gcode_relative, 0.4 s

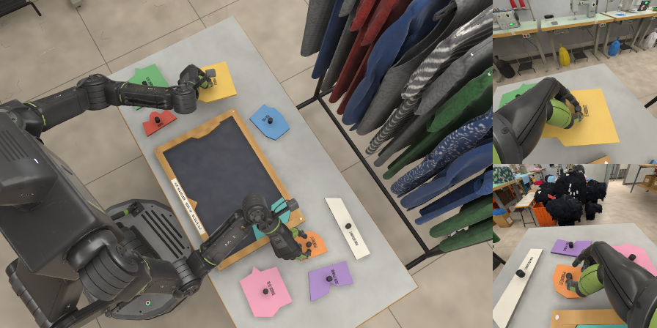R 462 -460 54, 54 -31 -78, -50 -87 -1, 17, tips 15 24 124, 15 69 125, 6 43 74, -10 40 66, -21 39 59. L 589 129 92, 53 -10 -84, -19 -98 0, 4, tips 15 -32 125, 16 -58 126, 6 -44 66, -10 -42 58, -22 -40 53. Base. Camera 212 -477 1336, 21 24 -95, 74 -67 0

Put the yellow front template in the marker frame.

T1 G91 G1 X0.0 Y0.0 Z0.0 A0.0 B0.0 C0.0 S16.9
T2 G91 G1 X-19.6 Y-14.8 Z0.7 A0.3 B0.2 C-16.9 S0.0
